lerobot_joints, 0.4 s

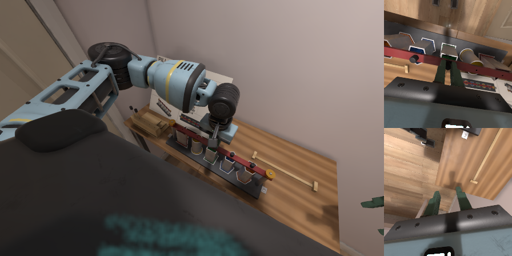R joints 116 72 -93 132 -83 93 -55, 338 -310 211, 0 0 -100, 91 41 0, 38. L joints 107 29 -99 113 88 -81 79, 398 87 127, 1 0 -100, 10 100 0, 13. Torso joints 485. Base. Head 28 51. Camera 123 36 552, 56 30 -77, 47 -88 0
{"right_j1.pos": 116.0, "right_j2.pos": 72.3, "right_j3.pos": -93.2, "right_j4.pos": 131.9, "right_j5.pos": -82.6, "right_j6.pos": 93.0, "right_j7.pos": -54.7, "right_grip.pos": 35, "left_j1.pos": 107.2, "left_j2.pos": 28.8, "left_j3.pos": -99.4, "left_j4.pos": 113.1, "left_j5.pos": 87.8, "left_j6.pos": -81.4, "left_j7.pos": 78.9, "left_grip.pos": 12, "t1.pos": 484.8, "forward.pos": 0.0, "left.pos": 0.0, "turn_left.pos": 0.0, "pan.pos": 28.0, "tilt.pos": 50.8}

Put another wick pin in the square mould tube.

{"right_j1.pos": 116.1, "right_j2.pos": 72.3, "right_j3.pos": -93.2, "right_j4.pos": 131.9, "right_j5.pos": -82.6, "right_j6.pos": 93.0, "right_j7.pos": -54.7, "right_grip.pos": 35, "left_j1.pos": 107.1, "left_j2.pos": 28.8, "left_j3.pos": -99.5, "left_j4.pos": 113.1, "left_j5.pos": 87.6, "left_j6.pos": -81.4, "left_j7.pos": 78.9, "left_grip.pos": 21, "t1.pos": 484.6, "forward.pos": 0.0, "left.pos": -0.1, "turn_left.pos": 0.0, "pan.pos": 27.9, "tilt.pos": 50.8}
